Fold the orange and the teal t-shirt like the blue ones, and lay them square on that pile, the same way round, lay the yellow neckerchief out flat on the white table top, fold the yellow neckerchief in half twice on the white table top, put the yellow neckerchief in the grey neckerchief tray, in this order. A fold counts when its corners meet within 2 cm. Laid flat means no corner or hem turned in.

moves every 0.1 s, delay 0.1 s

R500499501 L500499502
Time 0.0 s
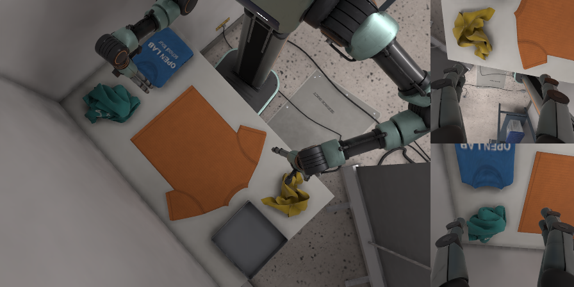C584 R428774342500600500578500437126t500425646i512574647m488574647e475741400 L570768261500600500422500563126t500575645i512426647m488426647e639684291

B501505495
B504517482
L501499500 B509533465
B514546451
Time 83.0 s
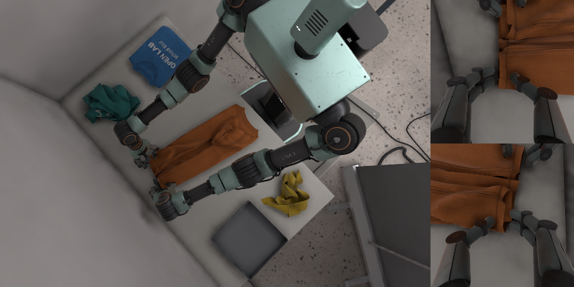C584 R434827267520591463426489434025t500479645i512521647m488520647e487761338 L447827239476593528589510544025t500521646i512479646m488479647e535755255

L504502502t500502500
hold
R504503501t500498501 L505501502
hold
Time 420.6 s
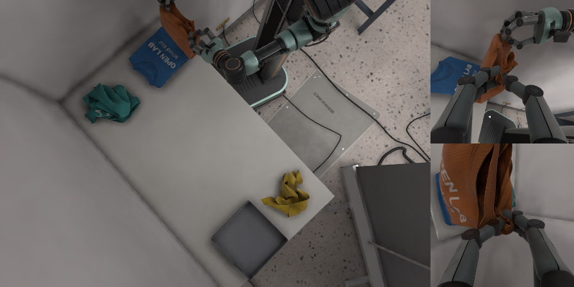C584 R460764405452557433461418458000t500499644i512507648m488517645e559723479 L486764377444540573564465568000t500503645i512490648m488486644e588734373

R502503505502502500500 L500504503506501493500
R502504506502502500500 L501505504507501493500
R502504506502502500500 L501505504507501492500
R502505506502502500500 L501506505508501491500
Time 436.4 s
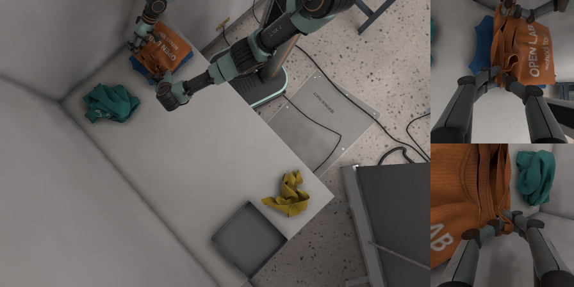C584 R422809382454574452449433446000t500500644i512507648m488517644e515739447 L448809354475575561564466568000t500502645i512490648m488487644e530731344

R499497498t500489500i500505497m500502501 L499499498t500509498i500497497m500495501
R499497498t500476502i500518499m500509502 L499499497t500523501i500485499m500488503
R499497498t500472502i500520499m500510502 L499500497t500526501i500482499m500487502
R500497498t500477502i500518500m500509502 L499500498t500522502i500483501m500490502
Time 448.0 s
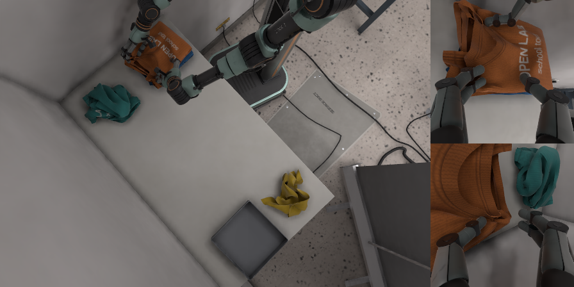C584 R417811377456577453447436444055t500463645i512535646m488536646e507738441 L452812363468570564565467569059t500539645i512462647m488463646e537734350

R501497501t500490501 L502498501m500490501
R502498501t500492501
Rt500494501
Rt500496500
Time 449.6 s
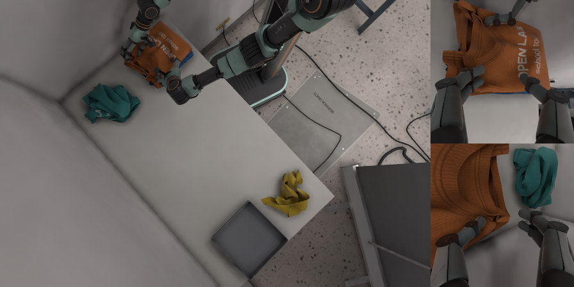C584 R417810377457577453447436444057t500462645i512535646m488536646e508738442 L452811363469570565565466568061t500539645i512462647m488459647e537734350

R498499497t500501500 L498499497
R498499497 L498500497m500499500
R498499498 Lm500499500
R499499498 L499499498m500501500
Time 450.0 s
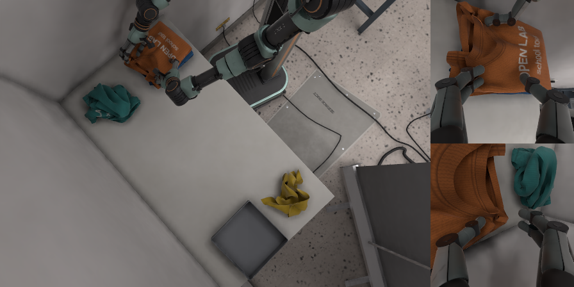C584 R416810376457577453447436444056t500462645i512535646m488536646e506738441 L451811362469570565564466568061t500539645i512462647m488459647e536734349

hold
R501499500t500501500
hold
hold
Lm500501500
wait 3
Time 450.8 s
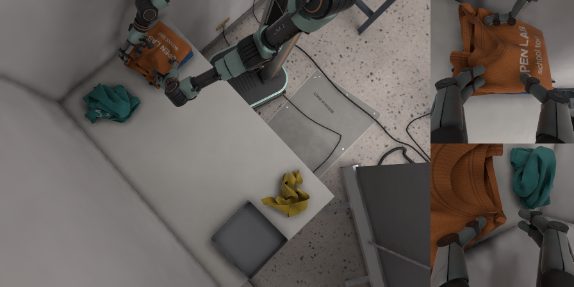C584 R416810375456577453447436444056t500463645i512535646m488536646e506737440 L451811362469570565564466568060t500539645i512462647m488462647e536734348

R500499500 L500500500
R499499499 L499500499
R498499498 L498500498
R498500497 L498499497
R498499497 L497499496
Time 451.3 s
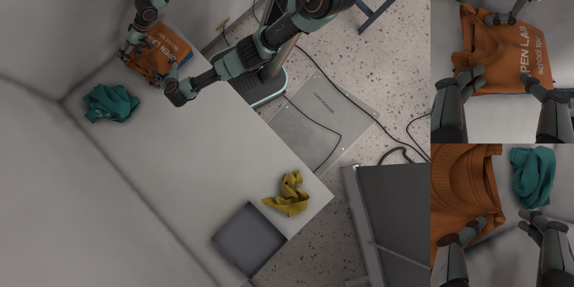C584 R415810375457577453447436444056t500463645i512535646m488536646e505737440 L450811361469570565564466568060t500539645i512462647m488463647e535733348

R498499497 L497499496
R498499497 L497499496
R498499497 L498499497m500498500
R498499497 L497499497
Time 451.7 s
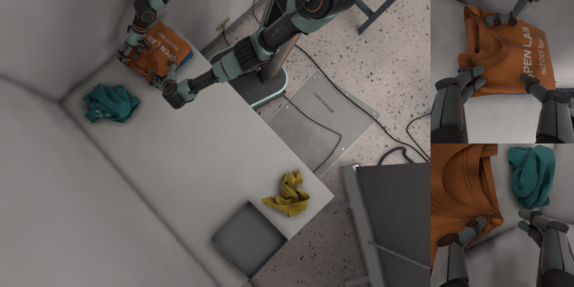C584 R414810373457577453447436444055t500463645i512535646m488536646e504737439 L449811359469570565565466568060t500539645i512462647m488463647e533732346

R498499498 L498499498
R499499499 L499499499
R500499499 L500499499
hold
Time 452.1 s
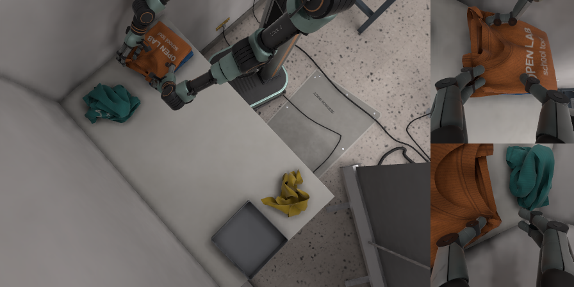C584 R413810372456577453447436444055t500463645i512535646m488536646e502737438 L448811358469570565565466568060t500539645i512462647m488462646e531731345

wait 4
Lm500498501
hold
hold
Lm500499500
R501500501
L501500501
Lm500499500
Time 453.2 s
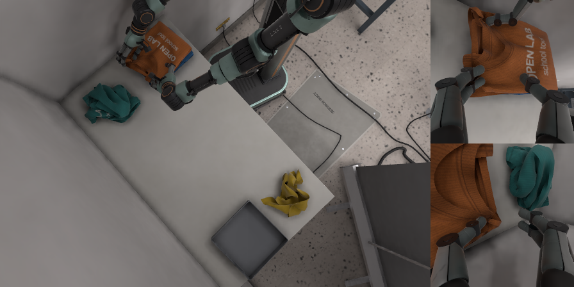C584 R413810372456577453447436444055t500463645i512535646m488536646e502736438 L447811358469570565564466568060t500539645i512462647m488461647e531731344

R501500500 L500500500
hold
Lm500500499
Rt500499500
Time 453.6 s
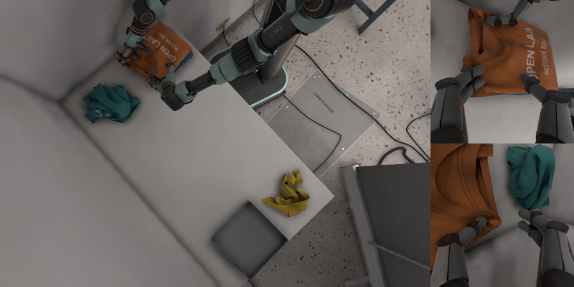C584 R413810372456577453447436444055t500463645i512535646m488536646e502736438 L447812358469570565564466568060t500539645i512462647m488463646e530731344

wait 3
Lm500498501
R500500500 L501500501
R500501500
L500500500
R500500499 L500500499
R498500498 L499500498
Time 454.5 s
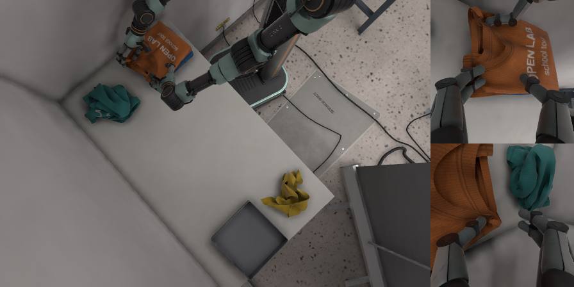C584 R413811372456577453447436444056t500463645i512535646m488536646e502736438 L447812358469570565565466568060t500539645i512462647m488462647e530731344

R498500497 L499500497
R498500498 L498500497
R498499498t500500501
L499499499m500496500
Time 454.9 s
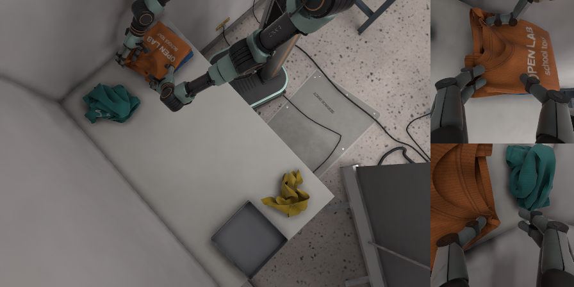C584 R412811371457577453447436444056t500463645i512535646m488536646e500736437 L446812357469570565565466568059t500539645i512462647m488464647e528730343

Lm500495500
hold
Lm500495500
Rt500499500
hold
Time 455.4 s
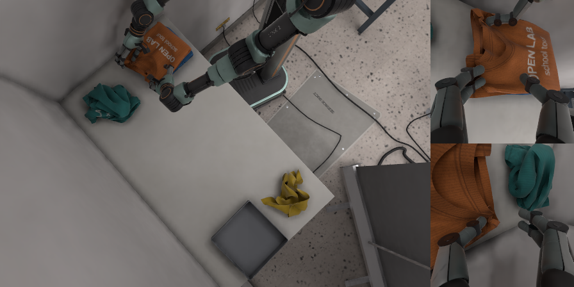C584 R412811371457577453447436444055t500463646i512535646m488536646e500736437 L446812357469570565565466568060t500539645i512462647m488462646e528729342

hold
R500498500 L501497500
R501494500t500499499 L501494500
R501488499 L502488499
R502483499 L503482498m500499500
R503484501 L508479492m500502500
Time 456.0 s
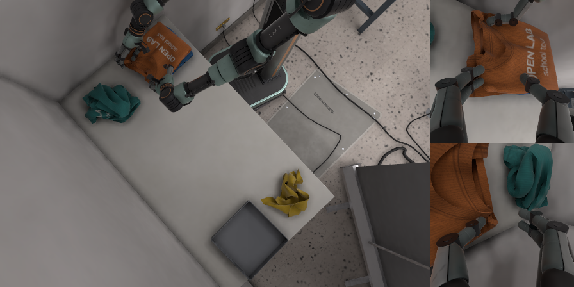C584 R412809371457577453447436444056t500462645i512535646m488536646e501736437 L446810356469570565564466568061t500539645i512462647m488459647e530731343

R504490502t500501500 L511478487m500503500
L509486490
hold
L500499500
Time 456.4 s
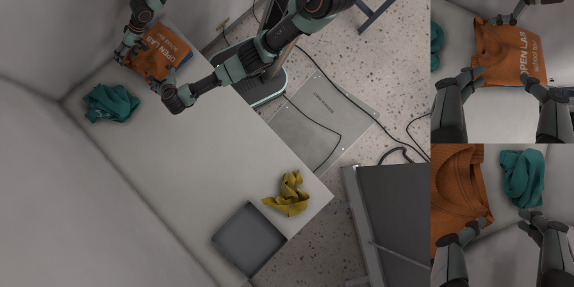C584 R413804371457577453447436444056t500463645i512536646m488536646e504736437 L449802352469570564564466568060t500539645i512462647m488461647e536733344

hold
hold
hold
R502499502 L502499502
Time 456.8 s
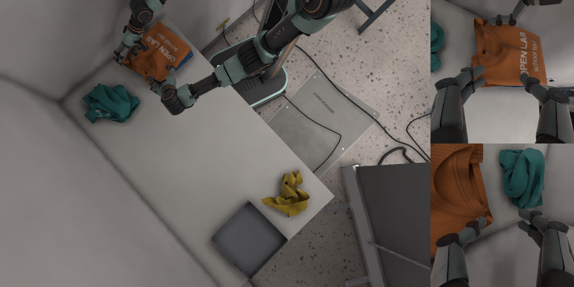C584 R412805371457577453447436444056t500463645i512536646m488536646e503736437 L449802352469570565564466568060t500539645i512462647m488462647e536733344

R502499502 L502500503
R502499504 L503501506
R502499505 L504501508
R502500507 L505502512
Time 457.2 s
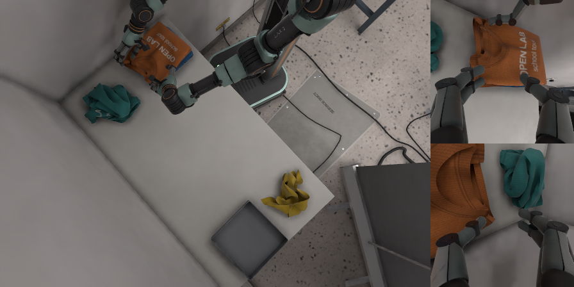C584 R413804371456577453447436444055t500463645i512536646m488536646e504737438 L450803353469570565565466568060t500539645i512462647m488462647e536734345

R503500508 L505504514
R503501509 L506506514
R503502508 L506507513
R503505506 L505509511
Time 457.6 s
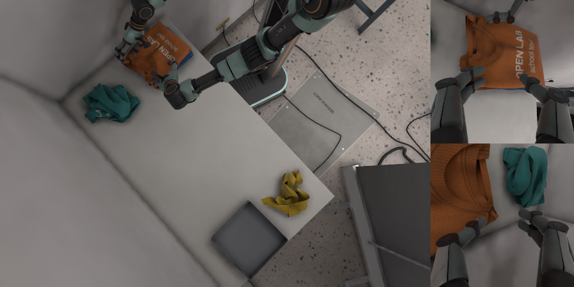C584 R413805374457577453447436444055t500463645i512536646m488536646e505737440 L451805358469570565564466568060t500539645i512462647m488462647e538735348

R503507505499500500500 L503511508
R502509504 L502511504
R502509503 L501508502
R501506501 L501505501
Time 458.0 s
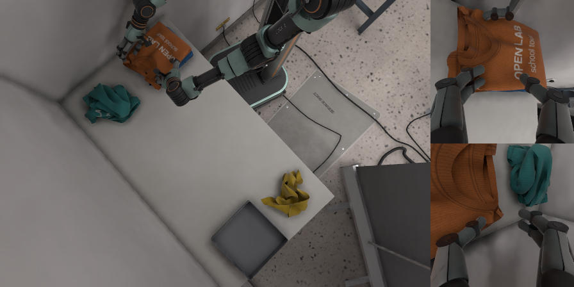C584 R414808376457577453447436445055t500463645i512535646m488536646e505738442 L452809362469570565564465568060t500539645i512462647m488462647e538735349

R501503500
L501501500
L501500500
hold
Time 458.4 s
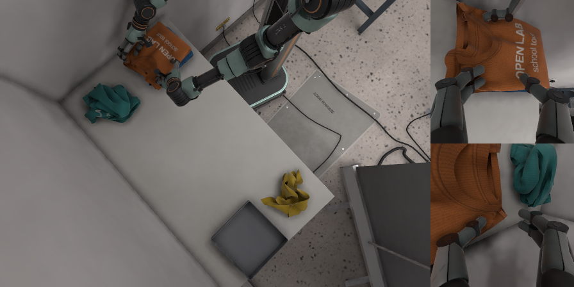C584 R414810377457577453447436445055t500463645i512536646m488536646e504738442 L452811362469570565565466568060t500539645i512462647m488462646e538734349

Rt500499501
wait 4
R501500500 L501500501
hold
hold
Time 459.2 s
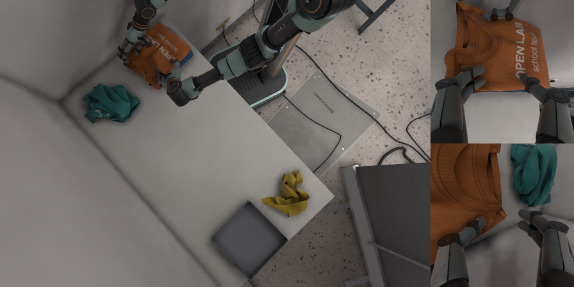C584 R414810377457577453447436445055t500463646i512535646m488536646e504738442 L452811362469570565565466568060t500539645i512462647m488462646e537734349

Rt500499500
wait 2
R500500500 L500500499
R499500499t500499499
R499500498 L499500498
R498500498 L498500497
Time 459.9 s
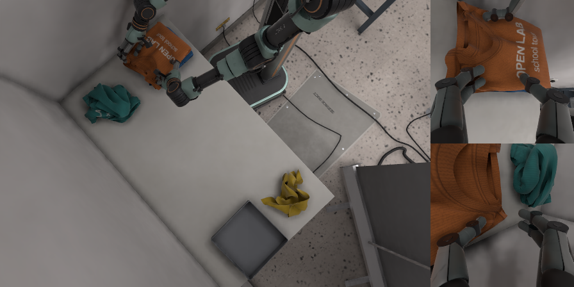C584 R414810376457577453447436445056t500463645i512536646m488536646e504737441 L452811361469570565565466568060t500539645i512462647m488463646e537734349

R498500498 L497500497m500499501
R498499498 L498500497
R498499497 L498500497m500497501
R498500497t500500501 L498500497
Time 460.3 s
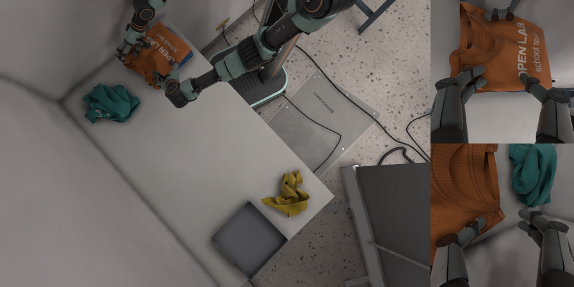C584 R413810375457577453447436445056t500462645i512536646m488536646e503737441 L451812360469570565564466568059t500539645i512462647m488465647e535733347

R498500497 L498499497m500495500
R498500498 L498499498
R498500498 L498500498m500494500
R499500498 L498500498m500494500
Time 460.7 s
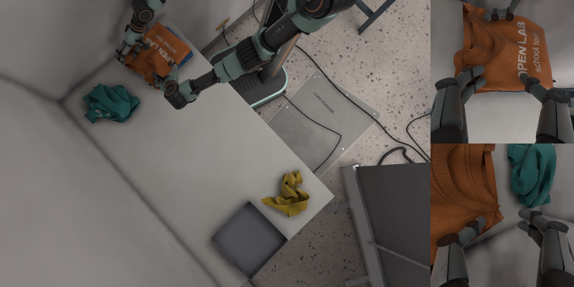C584 R412811374457577453447436444056t500463646i512536646m488536646e501737440 L450812359469570565565466568059t500539645i512462647m488464647e534733346

hold
Rt500501500
Lm500494500
hold
Rt500499500
R500499500t500499500
Lm500495501
hold
Rt500495500i500504500m500504500 Lt500496500i500504500m500501501
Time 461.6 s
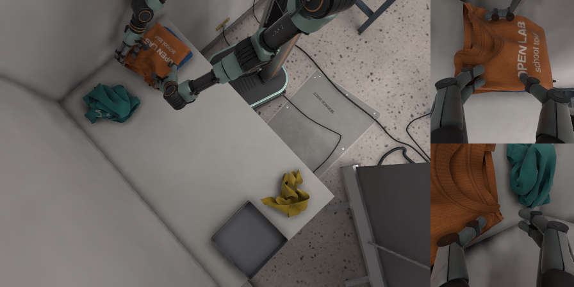C584 R411811374457577453447436444055t500463645i512535646m488536646e501737439 L450812359469570564565466568060t500539645i512462647m488462646e533732345

R500497500t500491500i500507500m500507500 L501497500t500488500i500512499m500511500
R501494500t500490500i500507500m500507500 L501493500i500512500m500512500
R503488502t500491500 L502487500499500500500t500488500i500512500m500512500
R505483505499500501500t500493500 L502483499498500501500t500497500i500502500m500502500
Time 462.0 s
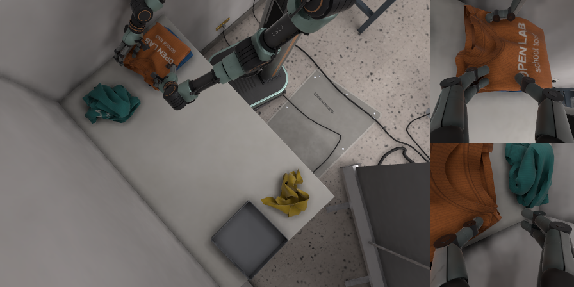C584 R411809374457577453447436444068t500456645i512541646m488541647e501737439 L450810358469570564564466568041t500529645i512472647m488471647e534733346

R510479511496502503500t500496500 L503481494494499503500t500488497i500509498m500509498
R517480517493504503500t500502500 L503482487491498505500t500498500i500502500m500502500
R522482522492505503500t500504500 L503484482489498506500t500488497i500510498m500510498
R524484523493504503500 L502488479490498505500t500501502i500501501m500501501
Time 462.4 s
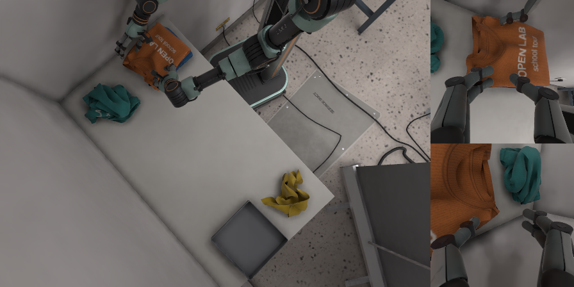C584 R416801379453572450447431450073t500452645i512543646m488543646e510739444 L450803354464574557565476572027t500521644i512478646m488477646e540735350

R526486523494504503500 L500491478490498505500t500494499i500505499m500505499
R526486523494504504500 L499493479490498505500t500504502i500498501m500499501
R525486523494504504500 L499495482490498505500t500503501
R525486523494504505500 L499496483491498504500
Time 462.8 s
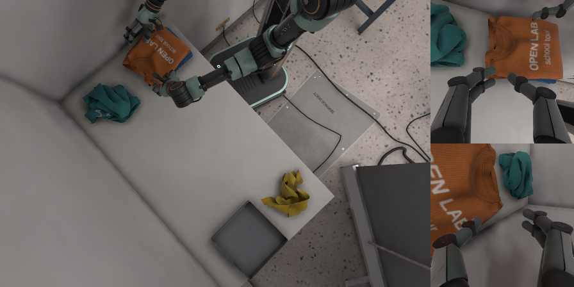C584 R426795388447565446448425460070t500455645i512543646m488543646e525739453 L450800345458579545564491577021t500519645i512481646m488480646e545737351

R526485522494504505500 L499497485491499504500
R527486522494504505500 L499497486490499505500
R527486522494505506500 L498498487490498505500
R526486522495505506500 L497498488491498505500
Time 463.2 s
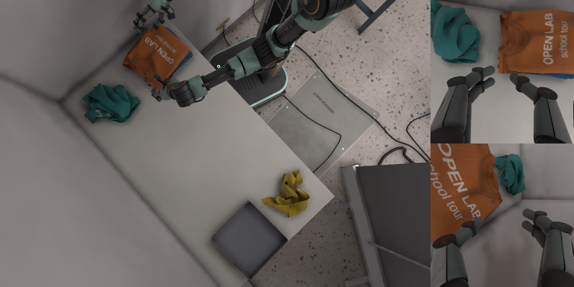C584 R436789397439557445451418470070t500455645i512543646m488543646e539736462 L449799338452581533562505578025t500522646i512479647m488480647e548738351

R522488518496504505500 L498498490492498504500
R519491515496503504500 L498499493494499503500
R512494510 L499500496496499502500
R508496506498501501500 L499499497497499501500
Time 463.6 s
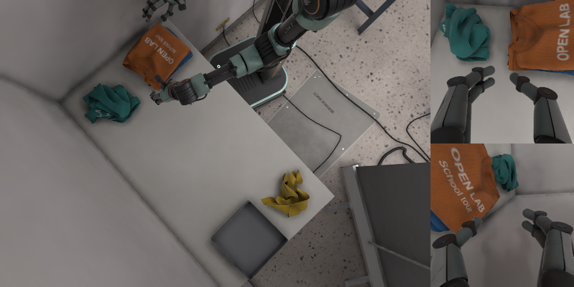C584 R445785405433550445455414477070t500455645i512543646m488543646e551730468 L448799335447581524560516578025t500522646i512479647m488480647e550738353

hold
R502499501
hold
hold
B504501499
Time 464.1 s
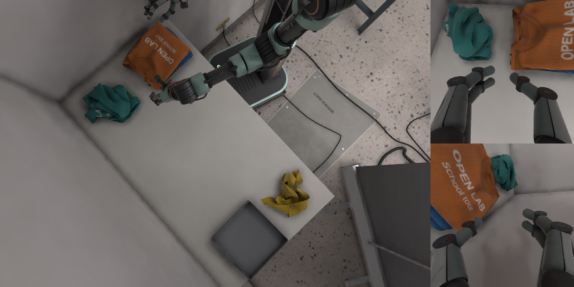C584 R446784405432549445455413478070t500455645i512543646m488543646e553729469 L447799334447582522559518578025t500522646i512479647m488480647e550738354

B516504495
R500500500 B531508490
R497501497501500500500 B543511487
B544512487
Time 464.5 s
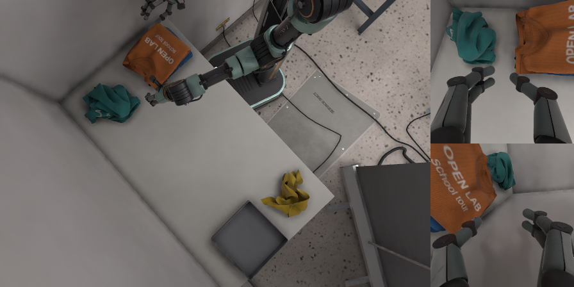C584 R441784404431548446455413479070t500455645i512543646m488543646e549729465 L441798332446581522561519577025t500522646i512479647m488480647e545738350

B538511489
R503500506 B526509496
hold
hold
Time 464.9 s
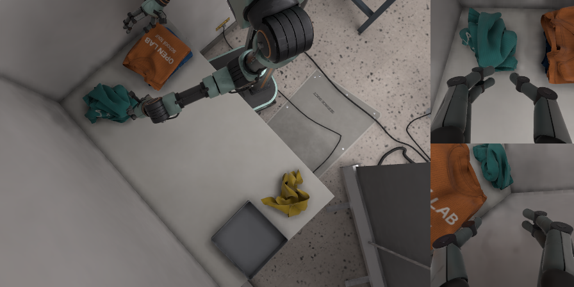C584 R426785392430550449453414479070t500455645i512543646m488543646e540728457 L424801320449582526563516576025t500522646i512479647m488480647e532738342

hold
hold
hold
hold
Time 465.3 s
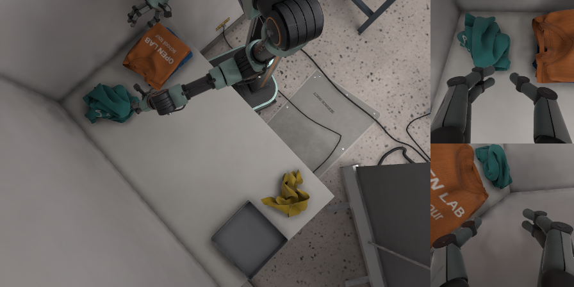C584 R431783397430549448455413480070t500455645i512543646m488543646e541727460 L429797325447581524562518576025t500522646i512479647m488480647e534738344

hold
L501500505
hold
hold
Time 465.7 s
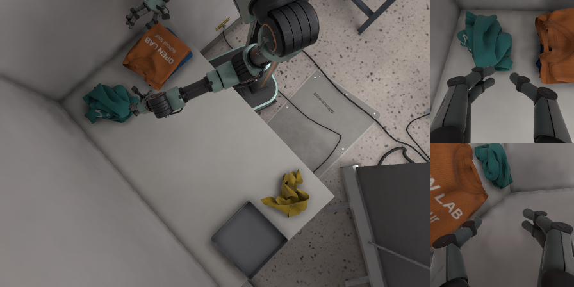C584 R429784396430549448454413479070t500455645i512543646m488543646e541727460 L428799324448582524563517576025t500522646i512479647m488480647e534738345

R502501502 L501501501 B500500500
L499505500500500501500
L497510503500500502500
L497515508500501503500
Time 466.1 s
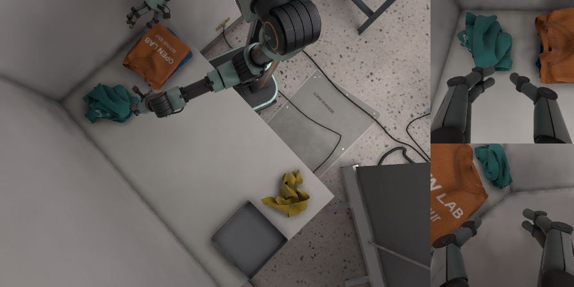C584 R429783396430549448454413479070t500455645i512543646m488543646e541727460 L428800324447581524562518576025t500522646i512479647m488480647e533738344

L496521510501501504500
R502502503 L495525511501501505500
L495527510501502506500
L494527510501502506500
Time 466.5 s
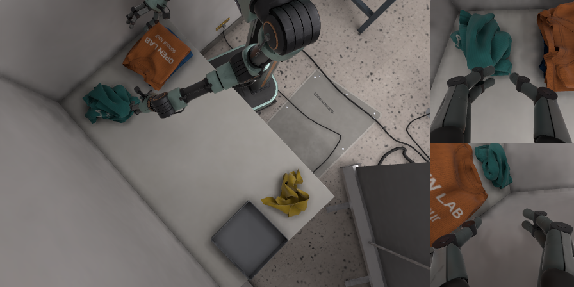C584 R429783396430549448454413480070t500455645i512543646m488543646e541727460 L425808327443578526562521575025t500522646i512479647m488480647e532738343

L494527509
L494525509500501502500
L495521508
L497516506
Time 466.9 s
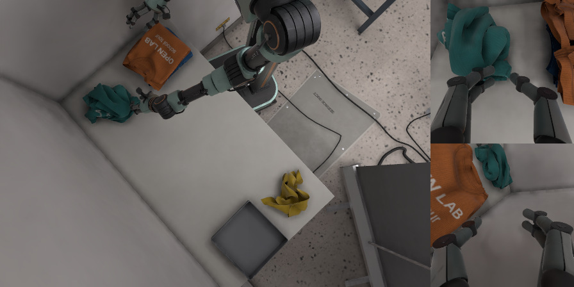C584 R429783396430549448454413479070t500455645i512543646m488543646e541727460 L422820330439574528563523575025t500522646i512479647m488480647e527737340

L498510504
L500506504
L501504504
L502503504500500500500
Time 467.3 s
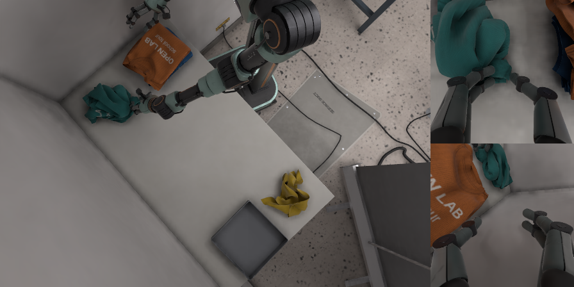C584 R429783396430549448454413479070t500455645i512543646m488543646e541727460 L420824330439574528562523575025t500522646i512479647m488480647e521735338

L502502504
L503501503
hold
L502498503
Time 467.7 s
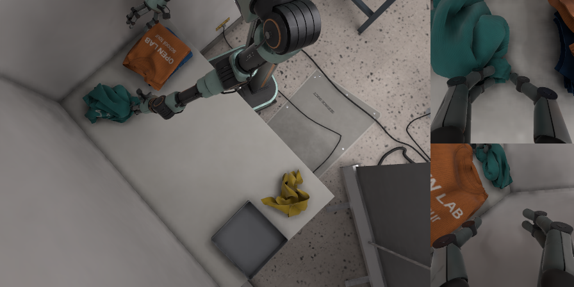C584 R429783396430549448454413480070t500455645i512543646m488543646e541727460 L420826331439574528562523575025t500522646i512479647m488480647e520735337

hold
hold
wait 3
L502498504
hold
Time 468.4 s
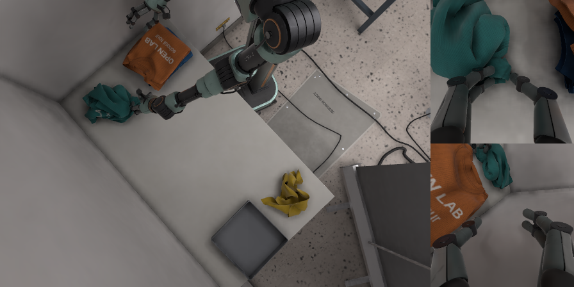C584 R429783396430549448454413480070t500455645i512543646m488543646e541727460 L420826331439574528562523575025t500522646i512479647m488480647e519735337

hold
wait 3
L502498504
hold
hold
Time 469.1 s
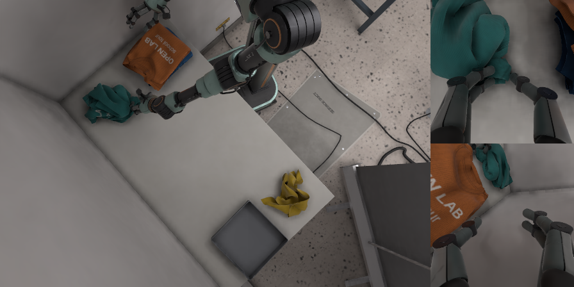C584 R429783396430549448454413480070t500455645i512543646m488543646e541727460 L420827331439574528562523575025t500521646i512479647m488480647e519734336

Lt500501500
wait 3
Lt500495500i500505500m500505500
hold
Li500505500m500505500
Lt500495500i500505500m500505500
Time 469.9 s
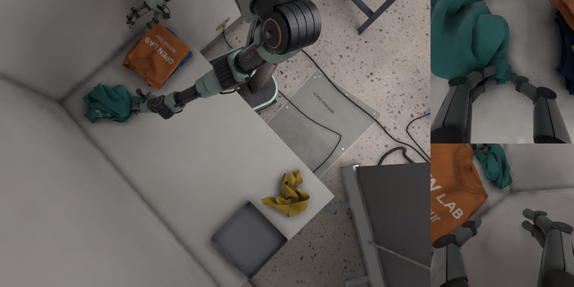C584 R429783396430549448454413480070t500455645i512543646m488543646e541727460 L420827331439574528562523575019t500519645i512482647m488482647e518734336

L502497503t500495500i500505500m500505500
L502498504t500495500i500505500m500505500
Lt500495500i500505500m500505500
Lt500495500i500505500m500506500
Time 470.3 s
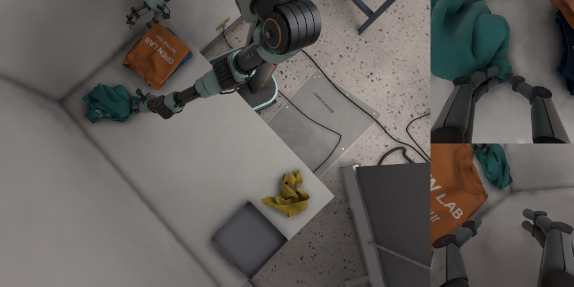C584 R429783396430549448454413480070t500455645i512543646m488543646e541727460 L419827331439574528562523575009t500513645i512487647m488487647e518734336

Lt500495500i500505500
L503499504t500495500i500505500m500506499
Lt500495500i500505500m500507499
Lt500495500i500506500m500507499
